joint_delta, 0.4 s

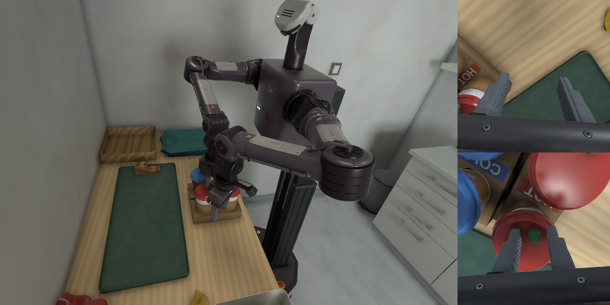R joints 95 -3 -112 101 -67 1 157, 340 70 162, 0 0 -100, -58 82 0, 30. L joints 109 73 -119 133 -74 -4 103, 353 261 222, 6 -6 -100, 70 71 0, 56. Torso joints 838. Base. Camera 515 817 838, -25 -80 -55, -97 24 9

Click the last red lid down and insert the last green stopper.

R573589566605450548507500 L501498501501499501503500 B500500500
